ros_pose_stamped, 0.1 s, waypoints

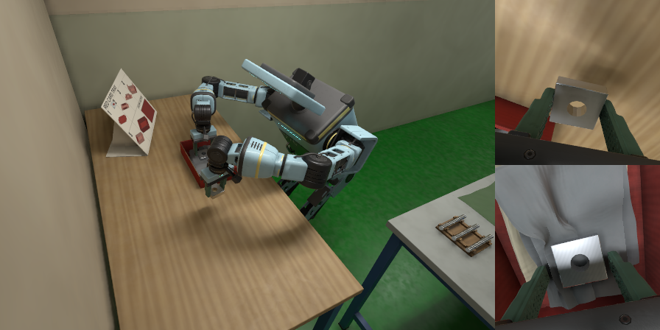R 507 -220 842, 0 0 -100, 99 -11 0, 71. L 624 105 916, 2 -15 -99, 99 12 0, 54. Base. Camera 998 805 1688, -46 -63 -63, -83 55 6
right_pose: {position: {x: 0.5073, y: -0.2201, z: 0.8419}, orientation: {x: 0.744, y: 0.668, z: 0.000, w: 0.002}}
right_gripper: {position: 0.0706}
left_pose: {position: {x: 0.6242, y: 0.1053, z: 0.9160}, orientation: {x: 0.662, y: 0.745, z: -0.049, w: 0.056}}
left_gripper: {position: 0.0536}
base: {forward: 0.0000, left: 0.0000, turn_left: 0.000}

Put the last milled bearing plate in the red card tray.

right_pose: {position: {x: 0.5076, y: -0.2201, z: 0.8570}, orientation: {x: 0.740, y: 0.672, z: -0.001, w: 0.002}}
left_pose: {position: {x: 0.6199, y: 0.0971, z: 0.9178}, orientation: {x: 0.663, y: 0.745, z: -0.049, w: 0.056}}
left_gripper: {position: 0.0437}
base: {forward: -0.0003, left: -0.0003, turn_left: 0.000}
